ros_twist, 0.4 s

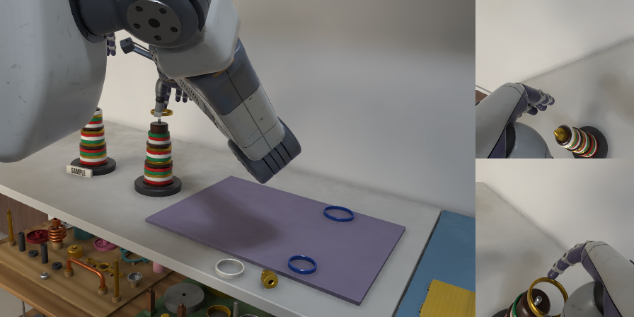R 633 -53 210, 20 24 -95, 98 -4 20, 76, tips 15 12 109, 22 76 126, 4 131 118, -15 128 112, -33 115 95. L 641 110 337, 0 0 -100, -100 0 0, 96, tips 15 12 123, 21 -106 124, 4 -106 125, -13 -107 122, -28 -104 102. Base. Camera -427 -375 468, 94 11 -32, 14 -99 7

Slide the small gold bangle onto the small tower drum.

right_twist: {linear: {x: 0.009, y: 0.009, z: 0.000}, angular: {x: 0.00, y: 0.00, z: 0.00}}
right_gripper: {position: 0.061}
right_thumb: {thumb_x: 0.000, thumb_y: 0.000, thumb_z: 0.000}
right_index: {index_x: 0.000, index_y: 0.000, index_z: 0.000}
right_middle: {middle_x: 0.000, middle_y: 0.000, middle_z: 0.000}
right_ring: {ring_x: 0.000, ring_y: 0.000, ring_z: 0.000}
right_little: {little_x: 0.000, little_y: 0.000, little_z: 0.000}
left_twist: {linear: {x: 0.000, y: 0.000, z: 0.000}, angular: {x: 0.00, y: 0.00, z: 0.00}}
left_gripper: {position: 0.096}
left_thumb: {thumb_x: 0.000, thumb_y: 0.000, thumb_z: 0.000}
left_index: {index_x: 0.000, index_y: 0.000, index_z: 0.000}
left_middle: {middle_x: 0.000, middle_y: 0.000, middle_z: 0.000}
left_ring: {ring_x: 0.000, ring_y: 0.000, ring_z: 0.000}
left_little: {little_x: 0.000, little_y: 0.000, little_z: 0.000}
cmd_vel: {linear: {x: 0.000, y: 0.000}, angular: {z: 0.000}}
